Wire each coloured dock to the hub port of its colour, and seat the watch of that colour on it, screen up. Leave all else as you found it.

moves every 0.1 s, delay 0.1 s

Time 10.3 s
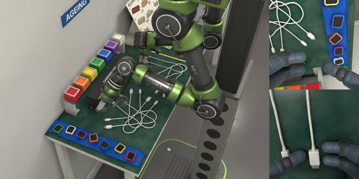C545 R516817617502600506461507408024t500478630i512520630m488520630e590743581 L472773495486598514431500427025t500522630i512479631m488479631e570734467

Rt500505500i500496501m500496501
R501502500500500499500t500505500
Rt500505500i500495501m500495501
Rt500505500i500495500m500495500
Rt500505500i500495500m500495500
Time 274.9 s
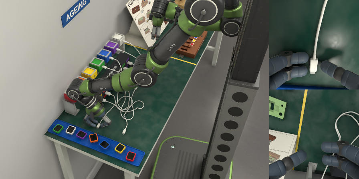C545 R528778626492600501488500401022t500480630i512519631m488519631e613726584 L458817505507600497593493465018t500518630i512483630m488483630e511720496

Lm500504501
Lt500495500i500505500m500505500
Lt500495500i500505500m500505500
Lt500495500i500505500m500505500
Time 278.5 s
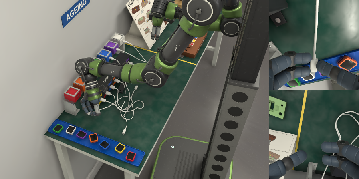C545 R528778626492600501488500401022t500480630i512519631m488519631e613727584 L447799512479596483554497416007t500512629i512488631m488488630e524725500

L490482513500526503500
L491484512501526501500
L491485511502526500500t500497499i500504497
L492486510502525498500
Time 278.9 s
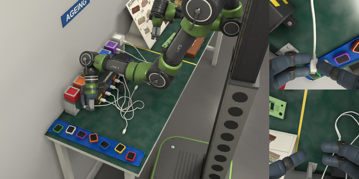C545 R528778626492600501488500401022t500480630i512519631m488519631e613727584 L443794517474596491526499404007t500512629i512488631m488488630e528726499

L493488509502525496500
L495492508500524494500
L498496506498522492500
L499499505497521492500
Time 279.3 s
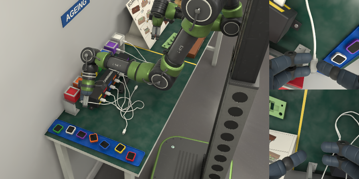C545 R528778626492600501488500401022t500480630i512519631m488519631e613727584 L441791520478597498502499400007t500512630i512488630m488488630e529727499

L500500505496520491500
L500500505496520491500
L500500505496520491500
L500500505496520491500
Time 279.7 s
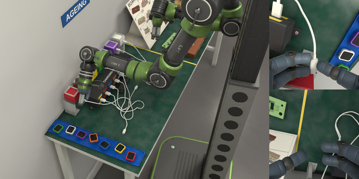C545 R528778626492600501488500401022t500480630i512519631m488519631e613727584 L441791521488599498478496403007t500512630i512488630m488488630e527726500

L500500505496520492500
L500500506496520492500
L500500505496520492500
L501500504497514494500
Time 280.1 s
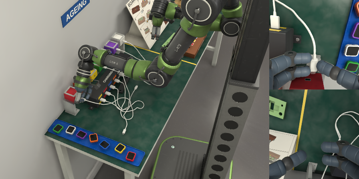C545 R528778626492600501488500401022t500480630i512519631m488519631e613727584 L441792523498600495453494412007t500512630i512488630m488488630e526725501

hold
hold
hold
hold
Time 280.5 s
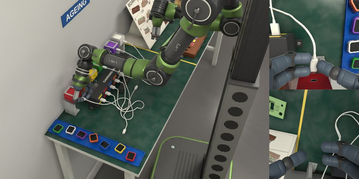C545 R528778626492600501488500401022t500480630i512519631m488519631e613727584 L441792524500600493447495415007t500512630i512488630m488488630e525725502

L496498500500500502500
L493497502500500503500
L492498503500500503500
L494499503
L495500502
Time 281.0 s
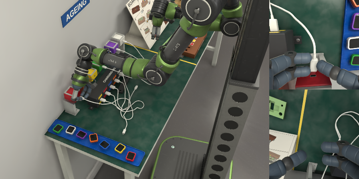C545 R528778626492600501488500401022t500480630i512519631m488519631e613727584 L438791525498600493447493415007t500512630i512488630m488488630e524724503

L496500501
L497500501
hold
hold
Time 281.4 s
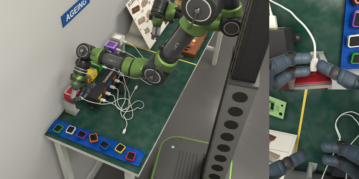C545 R528777626492600501488500401022t500480630i512519631m488519631e613727584 L437792525498600493447493415007t500512630i512488630m488488630e523724503

hold
L496498501501502500500t500495497m500503499
L494497502502503500500t500493496i500506497m500505498
L491497503503504499500
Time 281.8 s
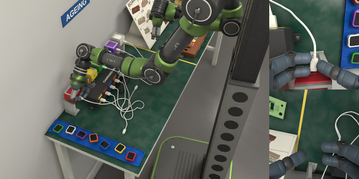C545 R528778626492600501488500401022t500480630i512519631m488519631e613727584 L437791525498600494446494416007t500512629i512488630m488488630e523724503

L489496504504505499500
L488496505504505499500
L486495506504505499500
L486495506
